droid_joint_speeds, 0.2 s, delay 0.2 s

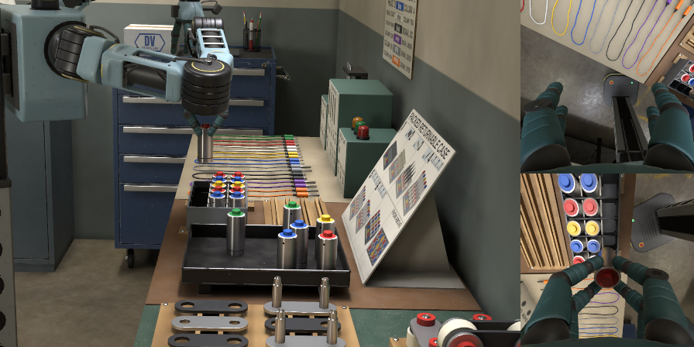R joints 74 52 -66 127 -91 105 98, 373 -164 204, -1 0 -100, -90 43 1, 10, tips 19 -12 130, 19 14 130, -19 15 130, -19 -14 130. L joints 124 41 -104 96 -64 97 -37, 465 174 337, 0 0 -100, 0 -100 0, 112, tips 19 66 131, 19 -66 131, -19 -66 131, -19 66 131. Torso joints 703. Base. Camera -364 -1911 603, 43 86 -26, 90 -44 3

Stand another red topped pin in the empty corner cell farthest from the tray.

[-0.08, -0.03, -0.08, -0.02, -0.14, -0.08, 0.01, 1.00, 0.000, 0.000, 0.000, 0.000, 0.000, 0.000, 0.000, 0.000, 0.000, 0.000, 0.000, 0.000, 0.00, 0.01, 0.00, 0.00, 0.00, 0.00, -0.01, 0.00, 0.000, 0.000, 0.000, 0.000, 0.000, 0.000, 0.000, 0.000, 0.000, 0.000, 0.000, 0.000, 0.000, 0.000, 0.000, 0.00]
